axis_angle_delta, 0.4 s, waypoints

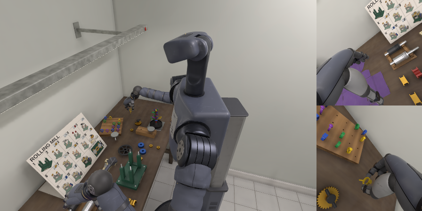R 412 -636 112, -14 -19 -97, 97 -23 -10, 8, tips 15 29 125, 16 61 126, 6 44 66, -10 41 59, -22 41 53. L 455 239 289, 0 0 -100, -95 30 0, 96, tips 15 12 123, 21 -106 124, 4 -106 125, -13 -107 122, -28 -104 102. Base. Camera 190 622 981, -1 -84 -55, -100 0 1

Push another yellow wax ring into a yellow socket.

right position: -14.7 0.3 2.5; rotation: 0.80 -0.54 -0.26 15.8; gripper: 0.0; thumb: 0.1 0.8 -0.2; index: 0.1 -0.8 -0.2; middle: 0.0 0.0 0.0; ring: 0.0 0.0 0.0; little: 0.0 0.0 0.0
left position: 0.0 0.0 0.0
